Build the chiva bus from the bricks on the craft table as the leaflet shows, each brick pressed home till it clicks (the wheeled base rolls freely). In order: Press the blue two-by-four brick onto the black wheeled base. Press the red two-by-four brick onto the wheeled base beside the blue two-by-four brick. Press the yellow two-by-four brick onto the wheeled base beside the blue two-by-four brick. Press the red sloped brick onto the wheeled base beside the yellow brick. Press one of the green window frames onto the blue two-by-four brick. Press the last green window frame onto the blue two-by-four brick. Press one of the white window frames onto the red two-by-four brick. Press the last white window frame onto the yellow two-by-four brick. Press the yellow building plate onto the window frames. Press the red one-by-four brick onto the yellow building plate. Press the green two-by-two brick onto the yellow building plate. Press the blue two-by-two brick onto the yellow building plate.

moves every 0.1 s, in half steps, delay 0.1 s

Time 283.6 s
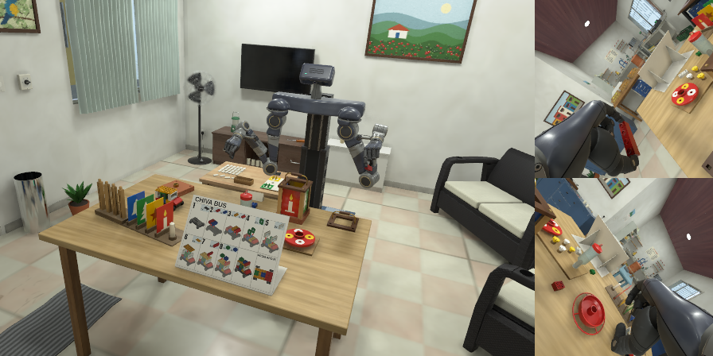C522 R465661735471588462496459409020t516522607i517572608m506543574r490540566l479539559e523687787 L638638671497588452557541571039t515490624i515417625m506455563r490457556l478458551e661676731

B499492498
B498483496
L494496507 B497473494
B495464493
B494457491
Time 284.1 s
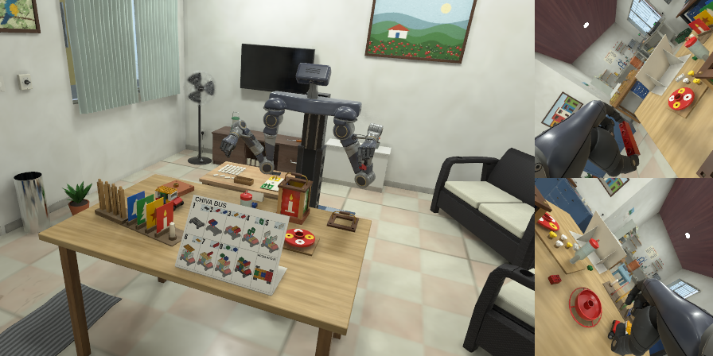C522 R457661741470588463494459409020t516522607i517572608m506543574r490540566l479539559e516687790 L629638674496588452558541571039t515490624i515417625m506455563r490457556l478458551e655676733

B494450489
B493445488
B492440487
B492437486
B491434486
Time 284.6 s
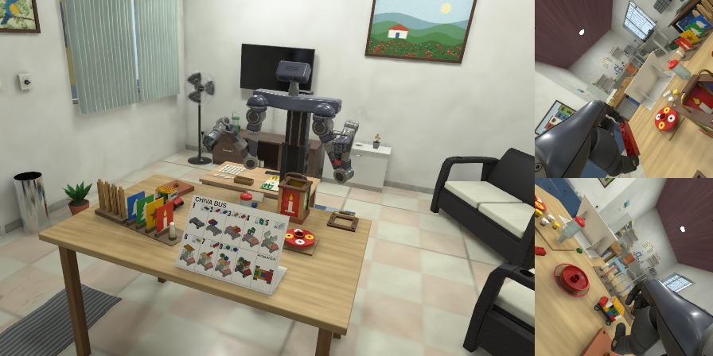C522 R429661761468588464490459409020t516522607i517572608m506543574r490540566l479539559e492687807 L598638687494588453561541568039t515490624i515417625m506455563r490457556l478458551e628676744

B491433485
B491433485
B492435486
B492438487
B492441487
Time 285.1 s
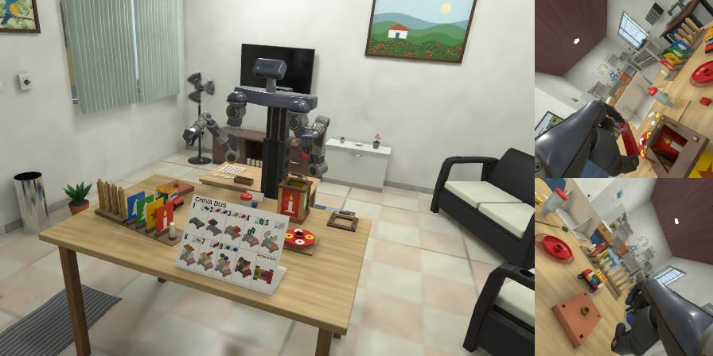C522 R395662789467588466485459410020t516522607i517572608m506543574r490540566l479539559e461687830 L559638705492588453565541565039t515490624i515417625m506455563r490457556l478458551e593676760

B493446488
B494453490
B494460490
B493467491
B494475493
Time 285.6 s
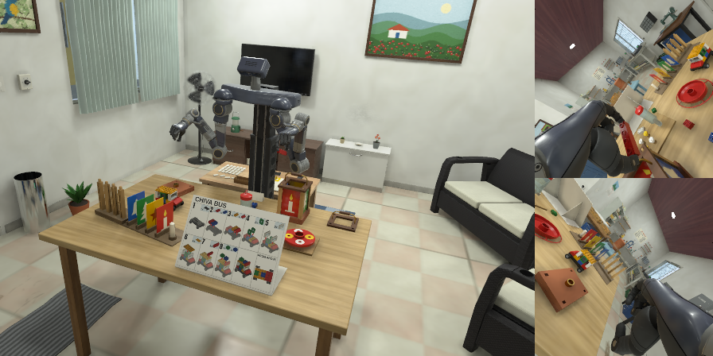C522 R372661806465588468482460410020t516522607i517572608m506543574r490540566l479539559e438687849 L533638716490588454567540562039t515490624i515417625m506455563r490457556l478458551e567676773

B495484495
B498493498
B506496498
B518493494
B531486488
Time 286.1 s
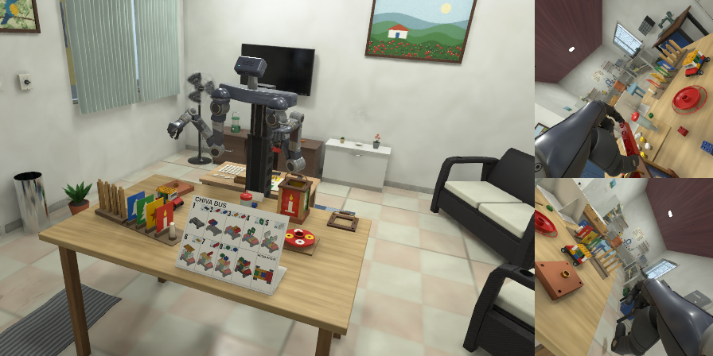C522 R367660814464587467480459411020t516522607i517572608m506543574r490540566l479539559e431687855 L526638721489588453568541561039t515490624i515417625m506455563r490457556l478458551e560676777

B541480483
B549476480
B553474479
B554475479
B550478481
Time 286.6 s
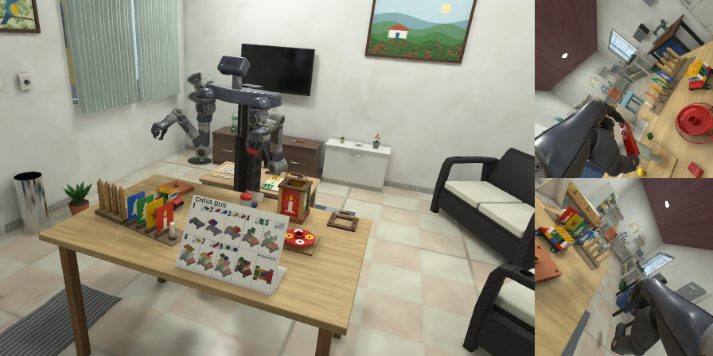C522 R340662808462588470474459413020t516522607i517572608m506543574r490540566l479539559e411687845 L492638704486588455573541556039t515490624i515417625m506455563r490457556l478458551e533676759

B542481483
B531485487
B519490492
hold
hold
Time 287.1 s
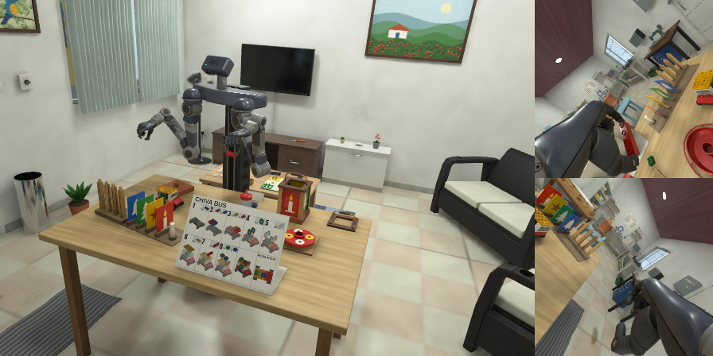C522 R321662805461588472469459414020t516522607i517572608m506543574r490540566l479539559e392687837 L468638693484588455575540552039t515490624i515417625m506455563r490457556l478458551e510676744

hold
hold
hold
hold
hold
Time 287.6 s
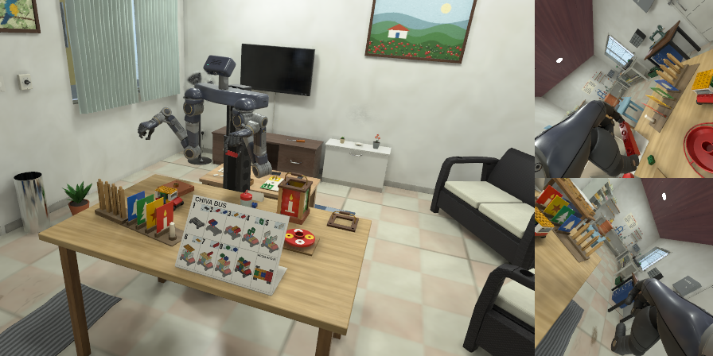C522 R323661805461588472470459414020t516522607i517572608m506543574r490540566l479539559e393687837 L470638693484588455575541552039t515490624i515417625m506455563r490457556l478458551e510676744

hold
hold
hold
L475508502504496501500
L445518504508492500500
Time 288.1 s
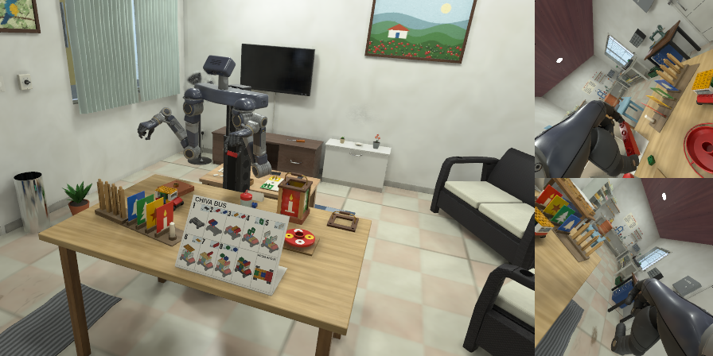C522 R323661805461588472470459414020t516522607i517572608m506543574r490540566l479539559e392687837 L470638693484588455575541553039t515490624i515417625m506455563r490457556l478458551e509676744

L424524505512488501500
L410528505514486504500
L405530508513486505500
L405532508511486507500
L405532506508486510500
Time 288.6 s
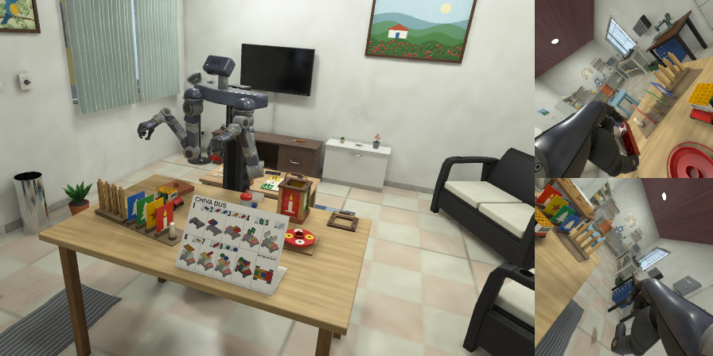C522 R323661805461588472470459414020t516522607i517572608m506543574r490540566l479539559e392687837 L446646695486593465567535566039t515490624i515417625m506455563r490457556l478458551e501678739

L407532507507486514500
L407532507507486514500e463512509
L408532505509486515500
L408532505509486513500
L408534505510486511500
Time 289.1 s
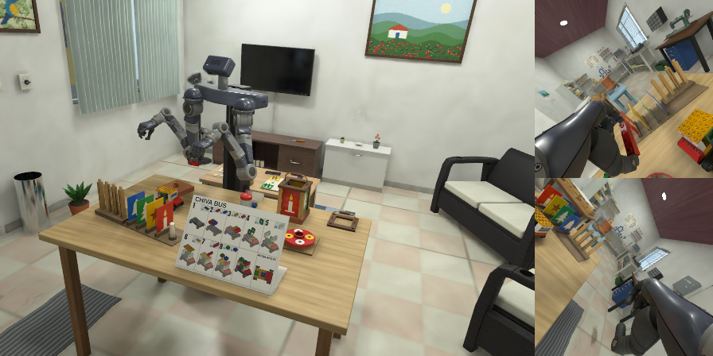C522 R323661805461588472470459414020t516522607i517572608m506543574r490540566l479539559e392687837 L419656697479593471553536577039t515490624i515417625m506455563r490457556l478458551e489681740

L408538505514484504500
L412546504519484497500
L427560502523484492500
L444570500524484486500e458482472
L465572499525486484500e466484479
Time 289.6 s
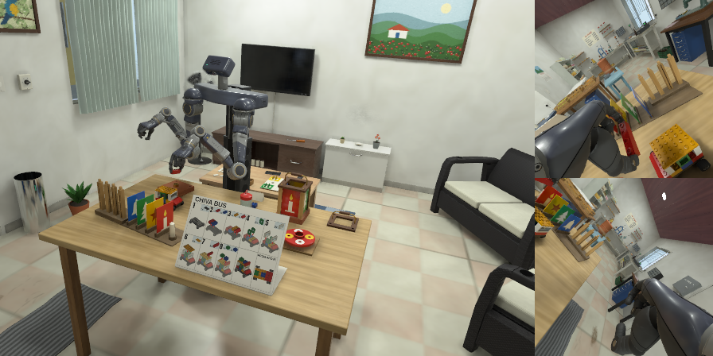C522 R323662805461588472470459414020t516522607i517572608m506543574r490540566l479539559e392687837 L396670698486598484541520589039t515490624i515417625m506455563r490457556l478458551e475677732

L482570499524488481500e476490490
L492562500518492486500
L498550499510496492500
L502534501
L502518501
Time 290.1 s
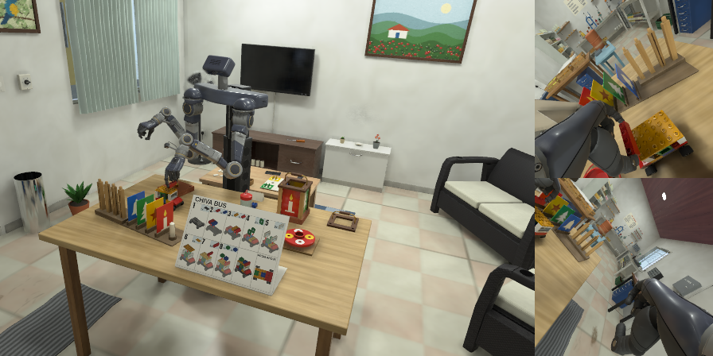C522 R323662805461588472469459414020t516522607i517572608m506543574r490540566l479539559e393687837 L392687698500600500535500594039t515490624i515417625m506455563r490457556l478458551e469675730

L502508501500500500500
hold
hold
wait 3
L504498501
hold
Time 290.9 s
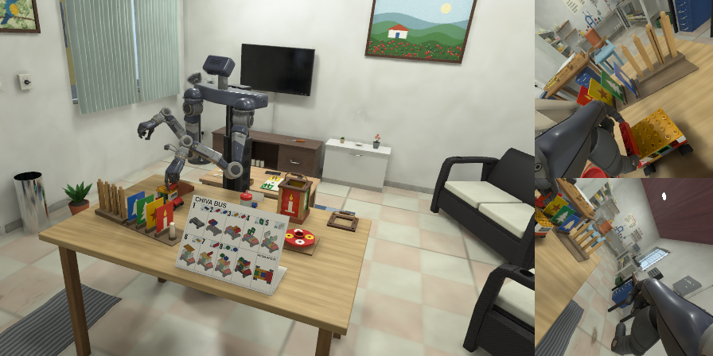C522 R323661805461588472470459414020t516522607i517572608m506543574r490540566l479539559e393687837 L392689698500600500535500594039t515490624i515417625m506455563r490457556l478458551e470676731

hold
L502498501
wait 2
L501506502
L503512503
L504512501
L502508501
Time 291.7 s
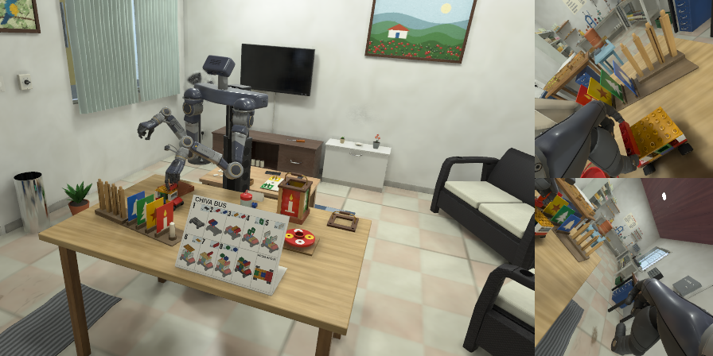C522 R323661805461588472470459414020t516522607i517572608m506543574r490540566l479539559e393687837 L393690698500600500535500594039t515490624i515417625m506455563r490457556l478458551e471677732

hold
hold
L501500502
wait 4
L502502501
hold
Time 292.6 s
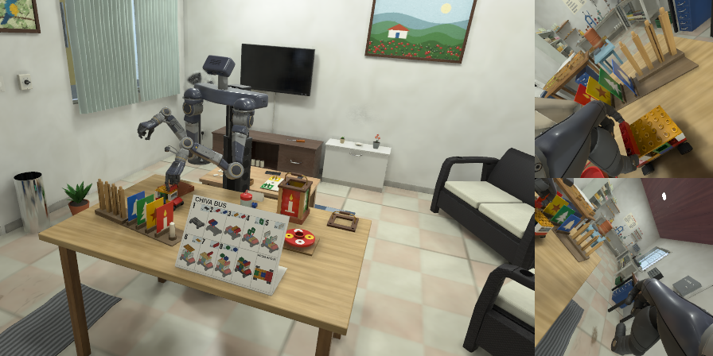C522 R323661805461588472470459414020t516522607i517572608m506543574r490540566l479539559e393687837 L393692699500600500535500594039t515490624i515417625m506455563r490457556l478458551e471677733

L503504503
hold
L502500501
L501500498
L502502501
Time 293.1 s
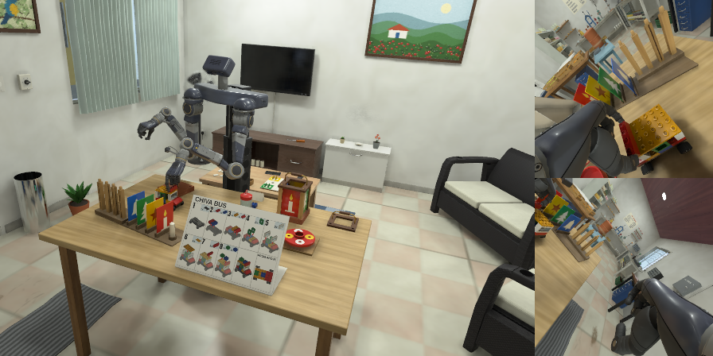C522 R323661805461588472470459414020t516522607i517572608m506543574r490540566l479539559e393687837 L393692699500600500535500594039t515490624i515417625m506455563r490457556l478458551e472678733

hold
L502502501
L501502498
hold
L502502501
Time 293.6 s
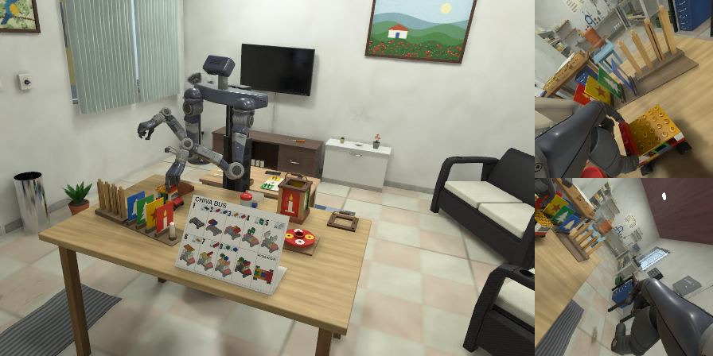C522 R323661805461588472470459414020t516522607i517572608m506543574r490540566l479539559e393687837 L393693698500600500535500594039t515490624i515417625m506455563r490457556l478458551e472678733

hold
hold
hold
hold
hold
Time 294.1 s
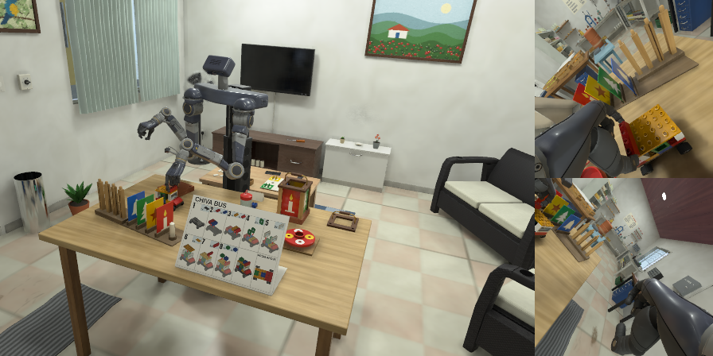C522 R323661805461588472470459414020t516522607i517572608m506543574r490540566l479539559e393687837 L393693698500600500535500594039t515490624i515417625m506455563r490457556l478458551e472678734

hold
L501500502
hold
hold
hold
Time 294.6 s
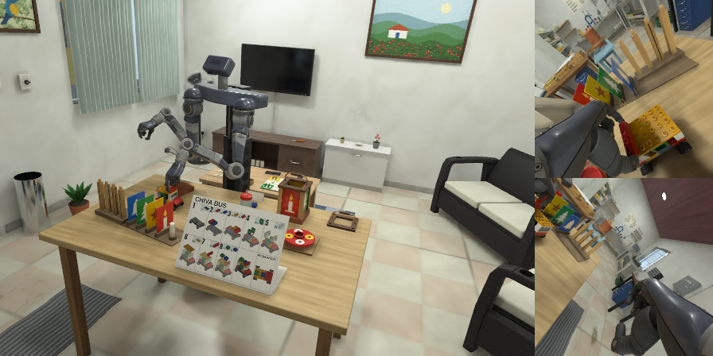C522 R323662805461588472470459414020t516522607i517572608m506543574r490540566l479539559e393687837 L393693699500600500535500594039t515490624i515417625m506455563r490457556l478458551e472678734

L502504501t501475497i502524496
L502508501t502467494i503532493
L502512501t502466494i503533493
L502514501t502464493i503534492
L502516501
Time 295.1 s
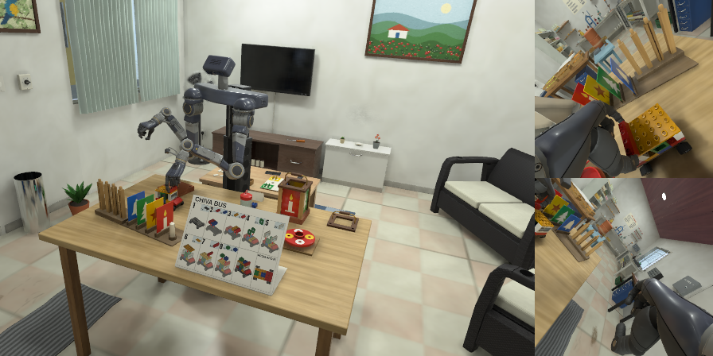C522 R323661805461588472470459414020t516522607i517572608m506543574r490540566l479539559e393687837 L393694699500600500535500594038t515490624i515418625m506455563r490457556l478458551e472678734

L502512501
L504508501
hold
L502510501
hold
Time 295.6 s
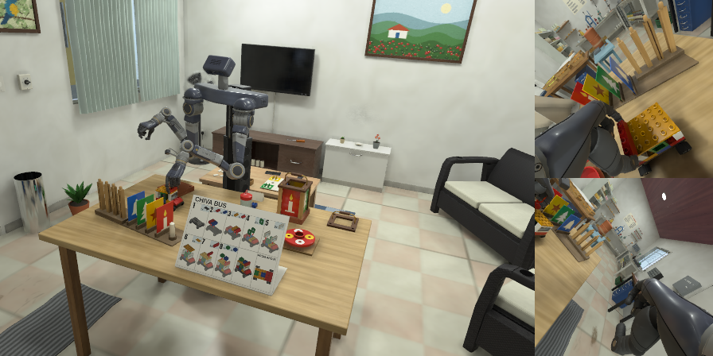C522 R323661805461588472470459414020t516522607i517572608m506543574r490540566l479539559e393687837 L393695699499600499535501594038t514490624i515418625m506455563r490457556l478458551e472679735

hold
hold
L502504501t503466493i504532493
L502500501t502469494i503529494
L502496501t502471495i502527495
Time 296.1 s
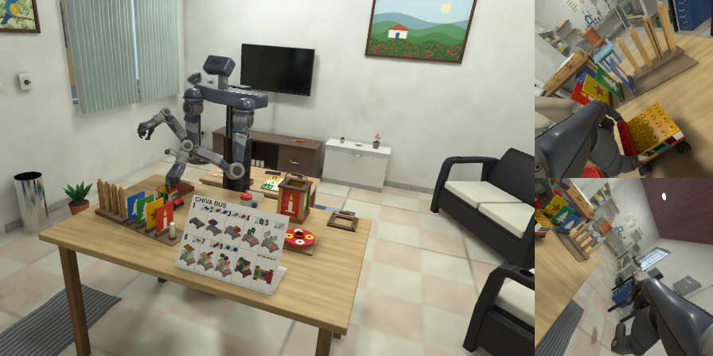C522 R323662805461588472470459414020t516522607i517572608m506543574r490540566l479539559e393687837 L393695699500600500535500594038t515490624i515418625m506455563r490457556l478458551e472678735

L502490501t502473496i502525496
L501488502t502474496i503524496
L501490502t502475496
L502494501t502475497i502523497
L502496501t502476497
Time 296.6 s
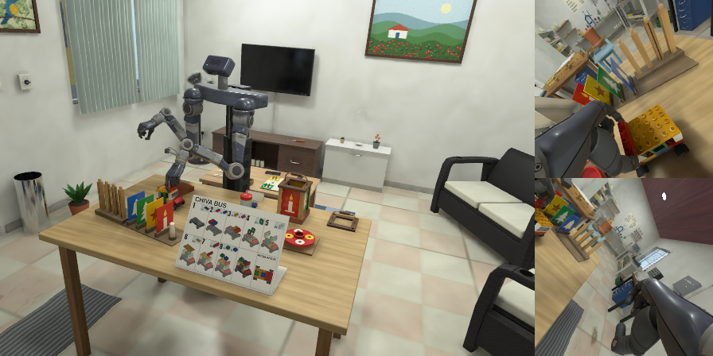C522 R323661805461588472470459414020t516522607i517572608m506543574r490540566l479539559e392687837 L393694699500600500535500594039t515490624i516418625m506455563r490457556l478458551e472678734

hold
Li502523497
hold
Lt502477497i502522497
hold
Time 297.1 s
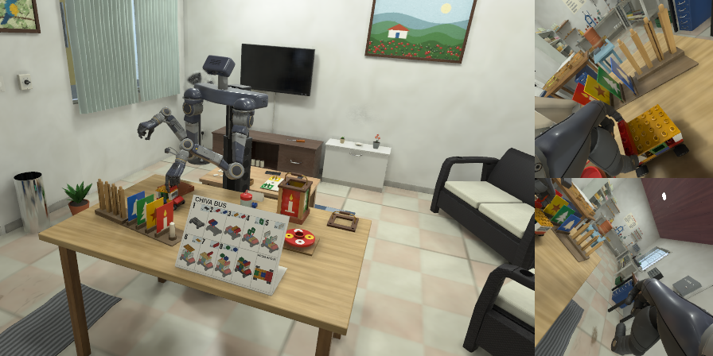C522 R323661805461588472470459414020t516522607i517572608m506543574r490540566l479539559e392687837 L393693699500600500535500594039t515490624i516417625m506455563r490457556l478458551e472678734

hold
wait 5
L502502501t503473495i502527495
L502508501t504460490i504539490l500500501
L502510501t504458489i504541488
L501508502
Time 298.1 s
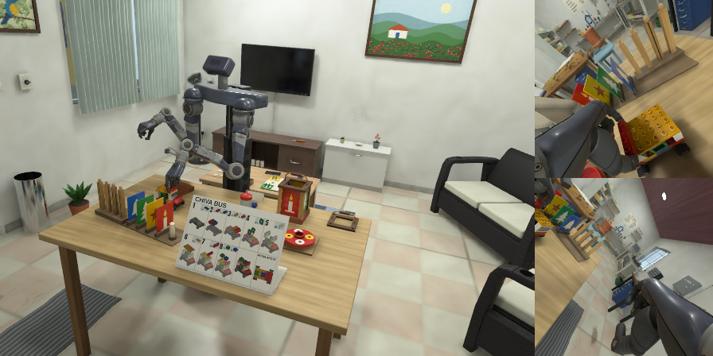C522 R323661805461588472470459414020t516522607i517572608m506543574r490540566l479539559e393687837 L393694698500600500535500594038t515489624i516417625m506455563r490457556l478458551e472678735

L501510502t504458489
L502512501
L504516501e508502500
L504522501
L502526501502500499500
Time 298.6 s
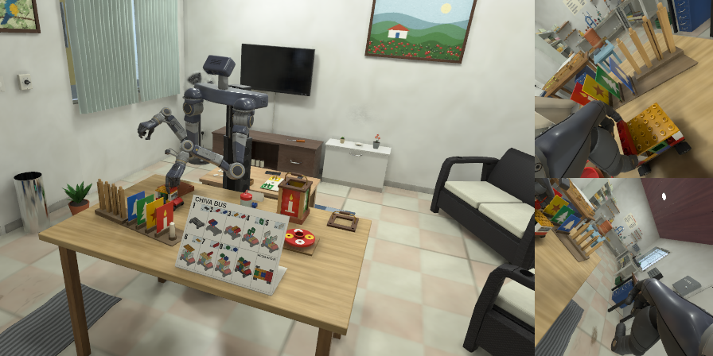C522 R323661805461588472470459414020t516522607i517572608m506543574r490540566l479539559e393687837 L393695699499600499535501594038t514489624i514418625m506455563r490457556l478458551e473678735

L502528501
hold
L504520501
hold
hold
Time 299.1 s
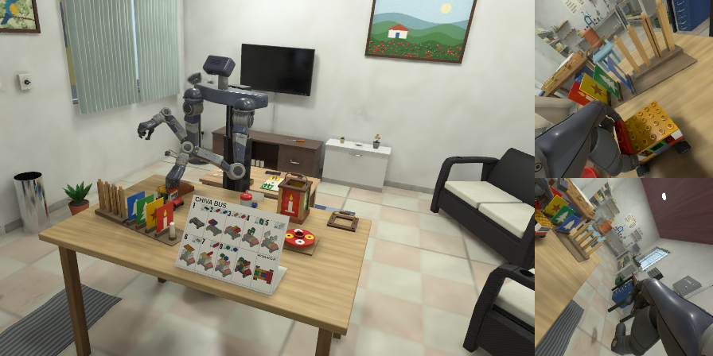C522 R323662805461588472470459414020t516522607i517572608m506543574r490540566l479539559e392687837 L393698698499600500535501593038t514490624i513418625m506455563r490457556l478458551e473679735

hold
hold
L503508503t501478497i503521497
L503502503t500499500i500501500
L501502502t500502500i500499500
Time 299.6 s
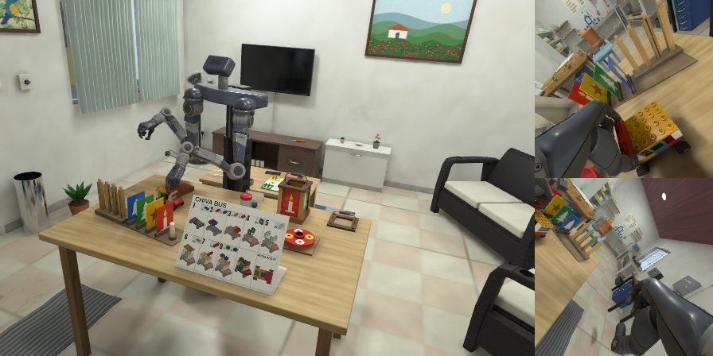C522 R323661805461588472470459414020t516522607i517572608m506543574r490540566l479539559e392687837 L393697698499600500535500594038t514490624i513418625m506455563r490457556l478458551e473679735

Lt500503500i500498500
Lt500503500i500497500
Lt500507499i500493500m500501503r500501502l500500501
L502496501t500510499i501487500m500501506r500500504l501503503
L502490501t501507500i502492501r500501504l501501503
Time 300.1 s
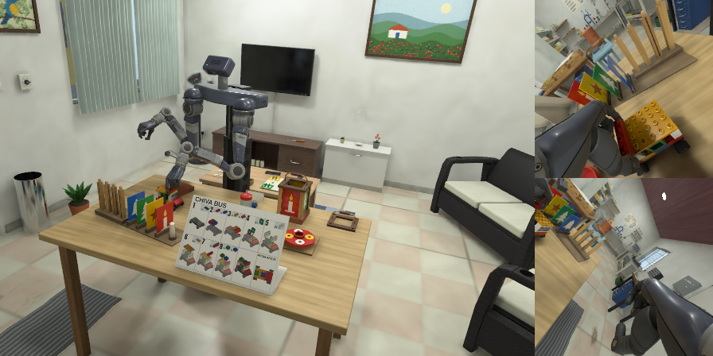C522 R323661805461588472470459414020t516522607i517572608m506543574r490540566l479539559e392687837 L393698699500600500535500594046t514495624i513413625m506455563r490457556l478458551e473679735

L502476501m500500506r500502506l501502505
L502464501t501500500i501502500m500500506r500502505
L502458501t500499500r500500503l500501504
L501460502m500500503r500500502
L501476502r500500502
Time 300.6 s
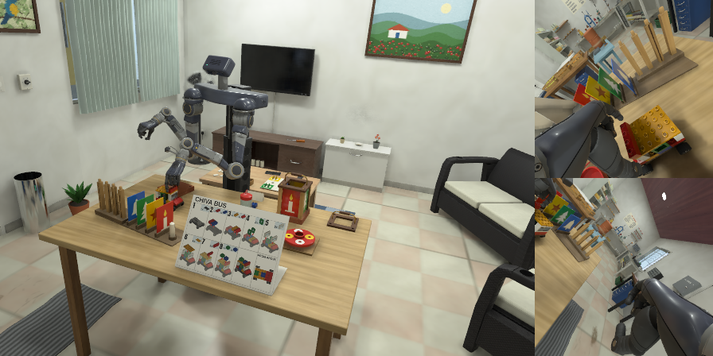C522 R323661805461588472470459414020t516522607i517572608m506543574r490540566l479539559e392687837 L393691698500600500535500594055t515501624i515406625m506456573r490459564l478461557e471677732

L502492501l501500501
Lr500501501
Lr500501501
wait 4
L502500501
hold
hold
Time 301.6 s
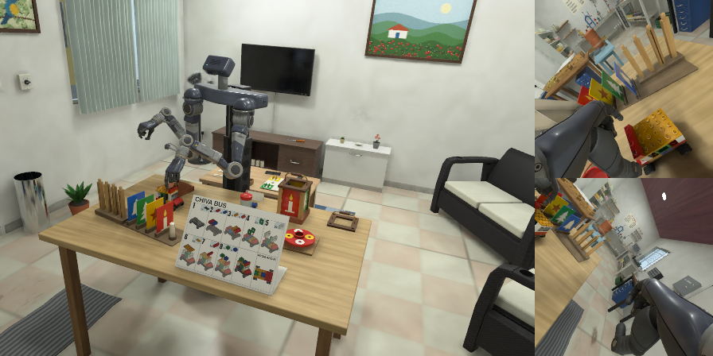C522 R323661805461588472470459414020t516522607i517572608m506543574r490540566l479539559e392687837 L393688698500600500535500594055t515501624i515406625m506456574r490460566l479461559e470676731

hold
Lt500501500i501498500m500500504
Lt500504501i504494501m499495523
Lt500508500i506490500m498472544
Lt500509499i507491499m499448545
Li505495499m500447528
Lm503462508
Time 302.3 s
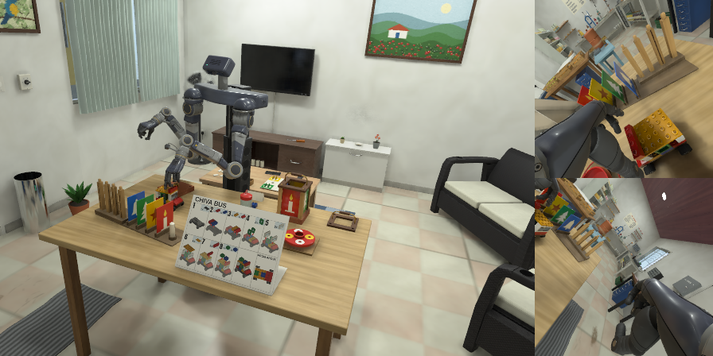C522 R323661805461588472470459414020t516522607i517572608m506543574r490540566l479539559e392687837 L393688698500600500535500594086t515510624i522396625m504421623r490460566l479461559e470676731

Lm502482500
hold
L502496501t500497501i500504501m500504500
L510482492500494500500t500489501i500512501m500511500
L524466479500486500500m500511500
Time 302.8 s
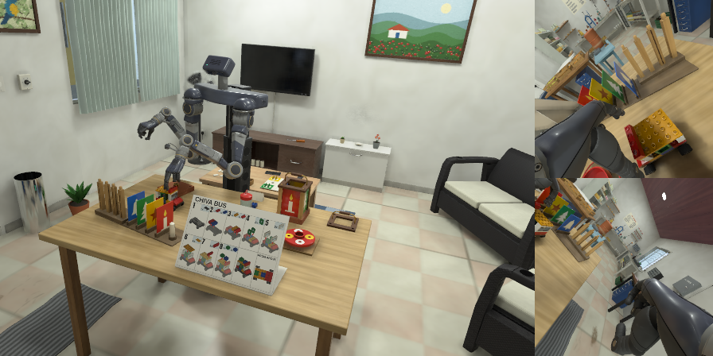C522 R323661805461588472470459414020t516522607i517572608m506543574r490540566l479539559e392687837 L393687698500600500535500594096t515510624i523399626m506397626r490460566l479461559e470676731

L547470456500480500500t500488500m500511500
L566482439500476500500t500490500i501506499m500512500e524496488
L574492431500476500500t500488500i500509499m500512500e531498492
L575496429500476500500t500494500i500510500m500505500e530500496
L575500429500474500500t500496500i500504500m500504500e526500496
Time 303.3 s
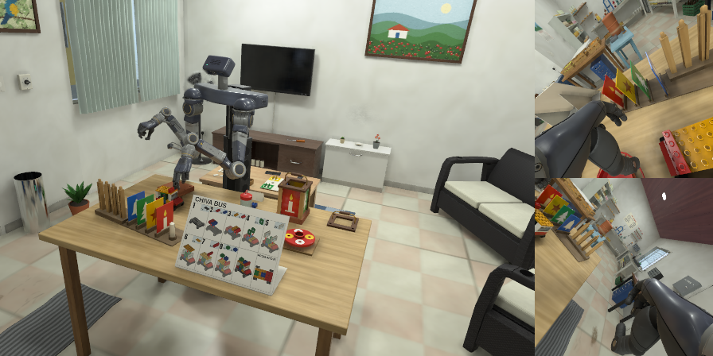C522 R323661805461588472470459414020t516522607i517572608m506543574r490540566l479539559e392687837 L408682683500600500515500599061t515492625i524414625m506416626r490460566l479461559e474675728

L572500430500474500500t501500500m500501500e522498493
L572498430498474499500t501492500i500503500m500505499r500500499l500500499e521494491
L572498430498474499500t500498500i500502500m500501500r500499500l500500501
L574498431500476500500t500493499i500504499m500504499r500500499l500500499
L574500431500476500500t499502500i500499500m500499500r500500501l500500501
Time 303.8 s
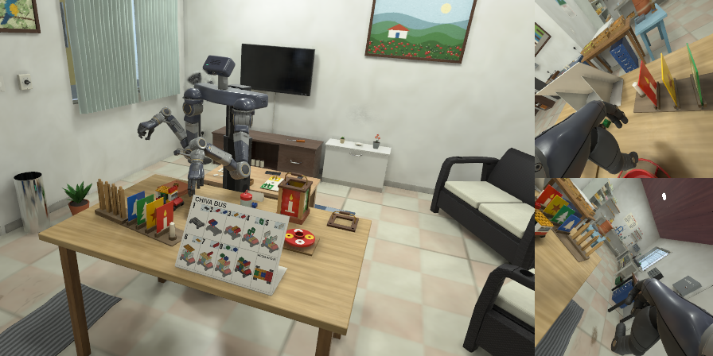C522 R323661805461588472470459414020t516522607i517572608m506543574r490540566l479539559e392687837 L428682663499600501490499600052t515486625i524419626m506420625r490460566l479461559e480674726

L572500430498474499500i500499500
L572498430498474499500
L572498430500474500500e517476474
L572500430500476500500
L572502430498476499500
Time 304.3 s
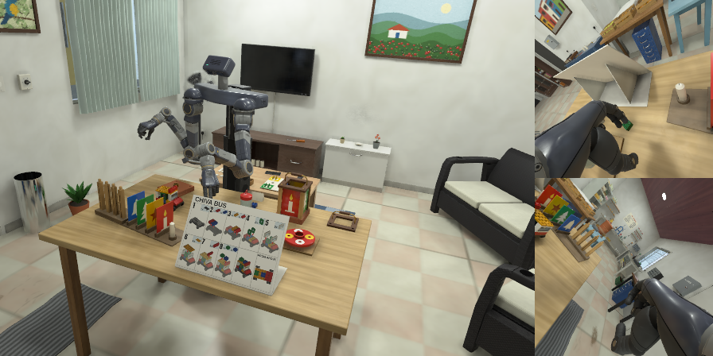C522 R323661805461588472470459414020t516522607i517572608m506543574r490540566l479539559e392687837 L447682643499600501466499594054t515488625i524419625m506419625r490460567l479461560e484669720

L571506434498474499500
L566524439498474499500
L558546445498476499500
L539570461500476500500
L522586479500476500500
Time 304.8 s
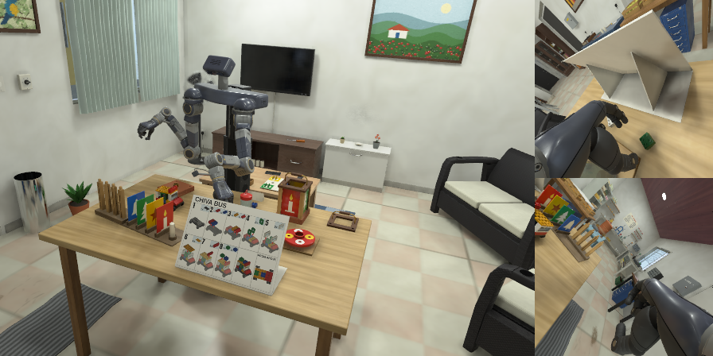C522 R323661805461588472470459414020t516522607i517572608m506543574r490540566l479539559e393687837 L465690625499600501445499584054t515488625i524419625m506419625r490460567l479461560e485663714

L508582494498480499500e491506504
L499564502498488499500
L499538504498494499500
L499520504
hold
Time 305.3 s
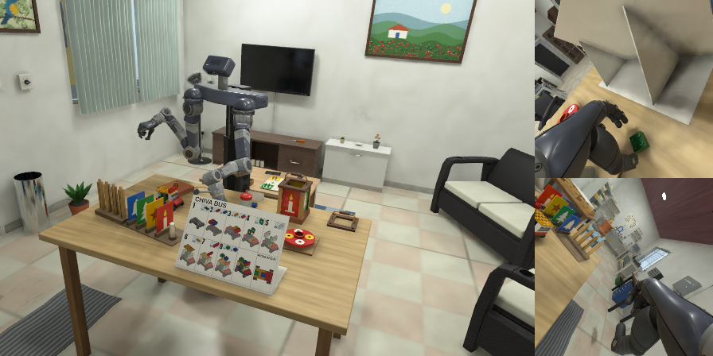C522 R323661805461588472470459414020t516522607i517572608m506543574r490540566l479539559e392687837 L467707623499600500435499576054t515488625i524419625m506419625r490460567l479461560e483664715

hold
hold
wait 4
L497510503t500497500i500501500m500501500r500500499
L493522502501500498500t501491499i500504500m500504500r500500498l500500498
L495528503t500497500i500502500m500501500r500500499l500500499
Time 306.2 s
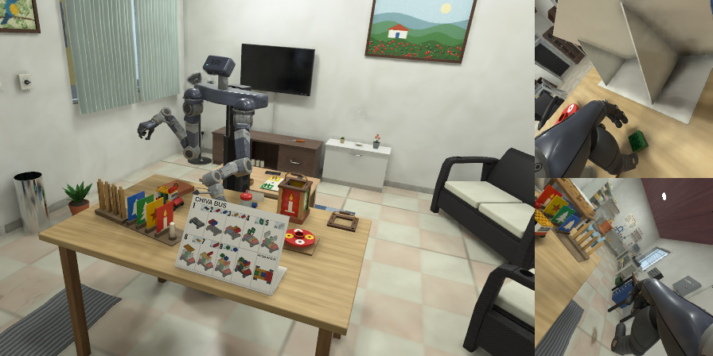C522 R323661805461588472470459414020t516522607i517572608m506543574r490540566l479539559e392687837 L466709623499600500435500576053t515487625i524419625m506419625r490460566l479461560e483665716

L499526502t500501500l501500500
L501522502m500499500r500500501
L501516502l500500501
L501508502
L499502502
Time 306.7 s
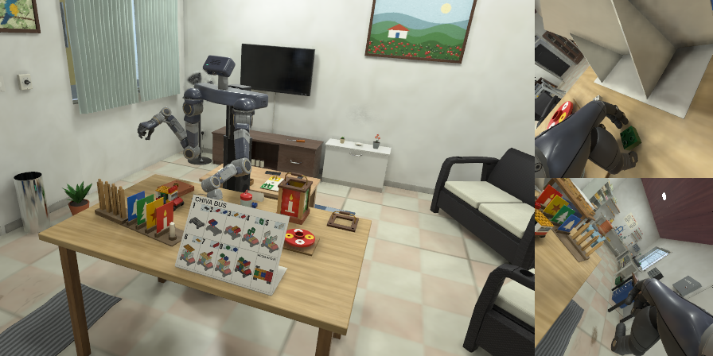C522 R323661805461588472470459414020t516522607i517572608m506543574r490540566l479539559e392687837 L466716624500600500435500576050t515485624i524421625m506420625r490460566l479461559e481665716

hold
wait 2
Lt500495500i500505500m500505500
hold
Lt500495500i500505500
Lt500496500i500505500m500505500
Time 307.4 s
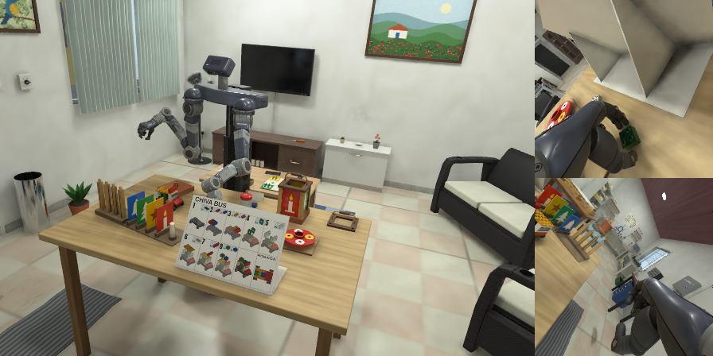C522 R323661805461588472470459414020t516522607i517572608m506543574r490540566l479539559e392687837 L466716624500600500435500576043t515483624i524424625m506424625r490460566l478461560e481665716

Lt500496500i500505500
Lt500496500i500505500m500505500
Lt500496500i500505500m500505500
Lt500495500i500505500
Lt500495500i500505500m500504500
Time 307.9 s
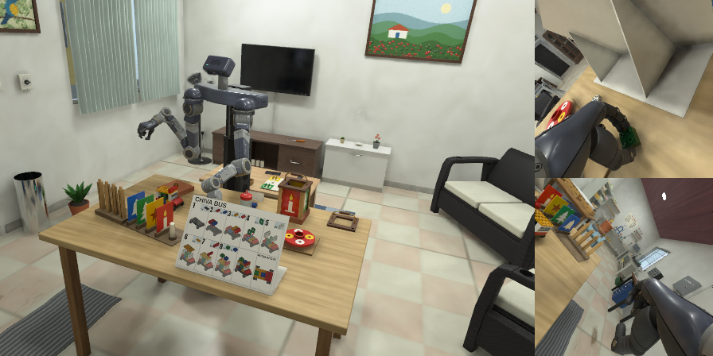C522 R323661805461588472470459414020t516522607i517572608m506543574r490540566l479539559e392687837 L466716624500600500435500576031t515477625i524432626m506431625r490460566l478461560e481665716

Lt500496499i500502499m500501499
Lt501487497i499506498m500505498r500500498l501500498
Lt502479494i499510497m500509497r500500497
L501492502t502477493i498511497m499510497l501500497
L501482502t502477493i498512496m499511496r500500497l501500497
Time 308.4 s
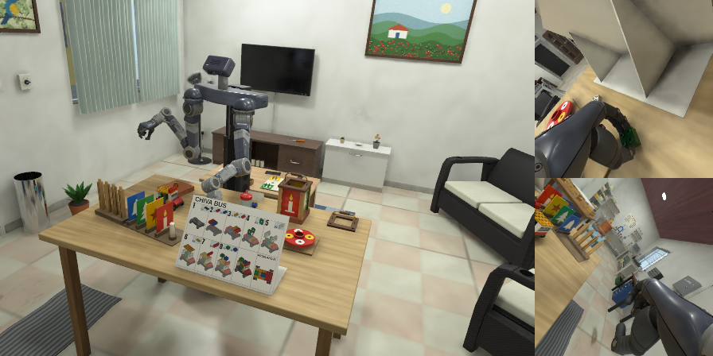C522 R323661805461588472470459414020t516522607i517572608m506543574r490540566l479539559e392687837 L466716624500600500435500576027t515475624i524433625m507433625r490460564l479461558e481665716

L501466502r500500497
L501448502i499513496m500511496r500500497l501500498
L501436502496504501500i499512497r500500497l500500498
L501432502489510501500
L500424506481514501500r500499497l500500498e526514517
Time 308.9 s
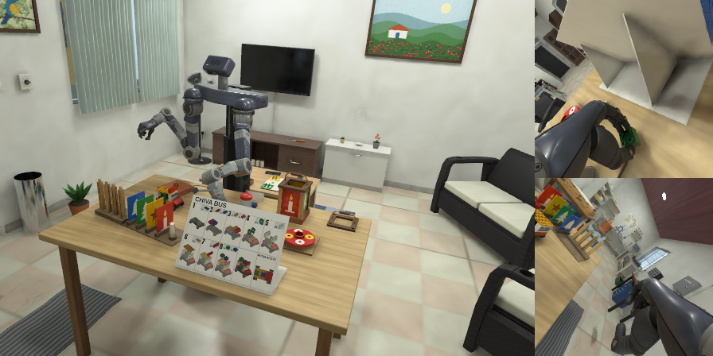C522 R323661805461588472470459414020t516522607i517572608m506543574r490540566l479539559e392687837 L466704623500600498437502577026t515475624i524434625m506433625r491460560l479461554e483665716

L497408510473518501500e531518523
L484402523471522501500
L467408539471524501500r499499498l500499499
L448432555471522501500
L431462567470522503500
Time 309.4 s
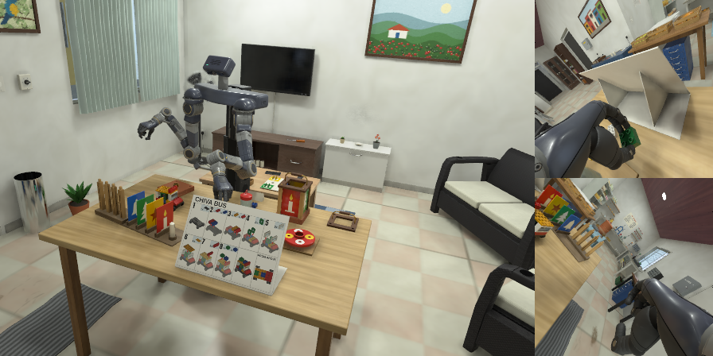C522 R323661805461588472470459414020t516522607i517572608m506543574r490540566l479539559e392687837 L460680629496596473452522585026t515474624i524434625m507433625r490459557l479460552e489671723

L420486574470522504500r500498499l500499499
L419496578471522507500e495544583
L419500578480524505500e493532573
L420500576491524502500e491520551
L419500574498524501500e489512532
